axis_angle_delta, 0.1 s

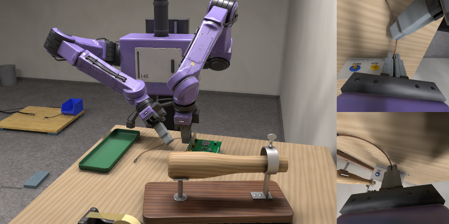R 478 100 30, 43 63 -64, -88 16 -44, 2. L 487 163 45, -28 3 -96, -96 9 28, 8. Camera 1479 274 511, -92 -16 -35, -17 99 -1

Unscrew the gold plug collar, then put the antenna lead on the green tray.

right position: 0.1 0.0 0.0; rotation: -0.08 -0.04 -1.00 0.1; gripper: 0.3
left position: -0.2 -0.1 0.3; rotation: -0.09 -1.00 -0.02 26.9; gripper: 0.6
